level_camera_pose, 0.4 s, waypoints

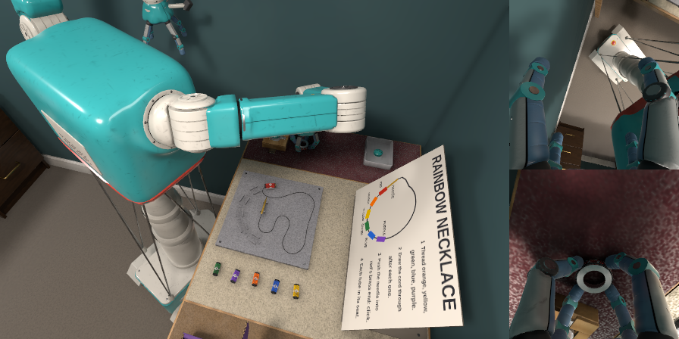R 150 827 757, 0 100 1, -51 1 -86, 42, tips 0 -27 124, 27 0 124, 0 28 123, -28 0 124. L -282 498 876, 0 100 0, 77 0 -64, 126, tips 0 73 123, 73 0 123, 0 -73 123, -73 0 123. Base. Camera 841, -2 79 61, 100 3 0
R537707439500600501449501414042t500500500i500500500m500500500r500500500 L430624469500600500577500436126t500500500i500500500m500500500r500500500 B500500500

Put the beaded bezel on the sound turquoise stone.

R537704439500600501453501411025t500509496i486500495m500486495r514500495
